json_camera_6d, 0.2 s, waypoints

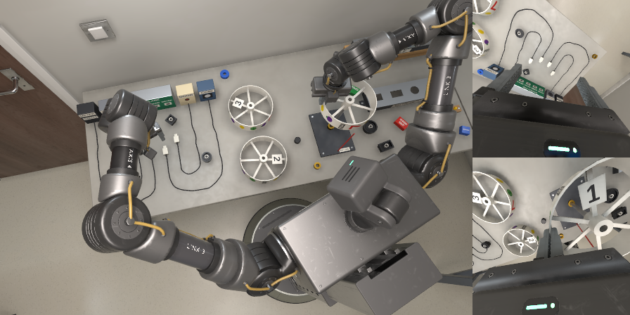R 287 -188 1119, 1 29 96, 100 -3 0, 2. L -268 -31 974, 0 28 96, -86 49 -14, 110. Base. Camera 1269, 0 -28 -96
{"right": {"position": [0.287, -0.188, 1.119], "rotation": [-0.030, -0.958, 0.285, 1.000, -0.031, 0.003], "gripper": 0.002}, "left": {"position": [-0.268, -0.031, 0.974], "rotation": [0.515, 0.822, -0.244, -0.857, 0.495, -0.142], "gripper": 0.110}, "base": [0.000, 0.000, 0.000]}

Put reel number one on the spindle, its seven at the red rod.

{"right": {"position": [0.287, -0.186, 1.123], "rotation": [-0.030, -0.958, 0.285, 0.999, -0.032, 0.000], "gripper": 0.000}, "left": {"position": [-0.268, -0.031, 0.974], "rotation": [0.515, 0.822, -0.244, -0.857, 0.495, -0.142], "gripper": 0.110}, "base": [0.000, 0.000, 0.000]}
